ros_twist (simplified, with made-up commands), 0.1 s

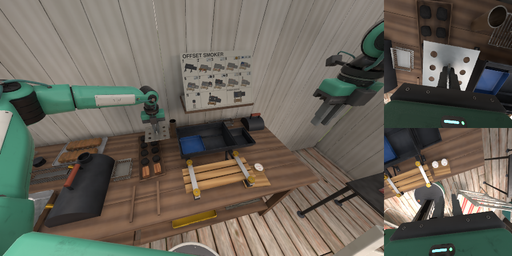R 482 -346 444, 0 -1 -100, 17 -98 1, 18. L 643 258 205, 0 1 -100, 34 -94 -1, 6. Base. Head 6 41. Camera 140 8 681, 75 8 -66, 10 -99 0

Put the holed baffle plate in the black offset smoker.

right_twist: {linear: {x: 0.000, y: 0.000, z: 0.000}, angular: {x: 0.00, y: 0.00, z: 0.00}}
right_gripper: {position: 0.018}
left_twist: {linear: {x: -0.034, y: -0.234, z: 0.002}, angular: {x: 0.00, y: 0.00, z: 0.00}}
left_gripper: {position: 0.000}
cmd_vel: {linear: {x: 0.000, y: 0.000}, angular: {z: 0.00}}
head: {pan: 0.00, tilt: 0.00}
